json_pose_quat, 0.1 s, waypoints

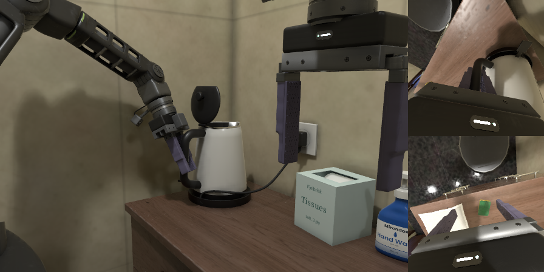R 434 -198 1067, 0 0 -100, 0 100 0, 110. L 556 310 930, 20 -42 -88, 86 51 -5, 24. Camera 132 -410 1155, 54 82 -17, 83 -55 0
{"right": {"position": [0.434, -0.198, 1.067], "rotation": [0.001, 0.000, -1.000, 0.000], "gripper": 0.110}, "left": {"position": [0.556, 0.310, 0.930], "rotation": [0.196, 0.472, 0.848, -0.141], "gripper": 0.024}}

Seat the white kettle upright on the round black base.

{"left": {"rotation": [0.197, 0.471, 0.849, -0.137], "gripper": 0.038}}
